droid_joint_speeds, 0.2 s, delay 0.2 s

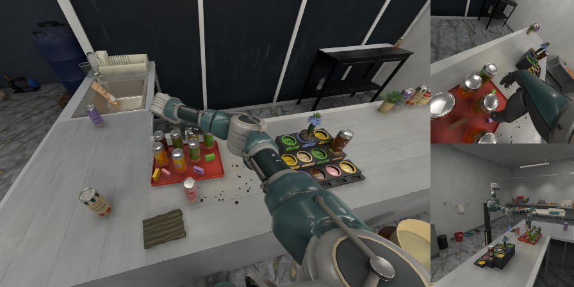R joints 74 21 -76 56 41 -108 120, 669 -211 195, 0 0 -100, -2 -100 0, 70, tips 15 5 125, 24 89 126, 7 89 126, -10 41 66, -21 40 59. Torso joints 896. Base. Head -28 46. Camera 128 -37 718, 61 -33 -72, -47 -88 0

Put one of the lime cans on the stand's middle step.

[0.00, -0.01, 0.00, -0.01, 0.00, 0.00, 0.00, 0.27, 0.000, 0.000, 0.000, 0.000, 0.000, 0.000, 0.000, 0.000, 0.000, 0.000, 0.000, 0.000, 0.000, 0.000, 0.000, 0.000, 0.000, 0.000, 0.00, 0.00, 0.00]
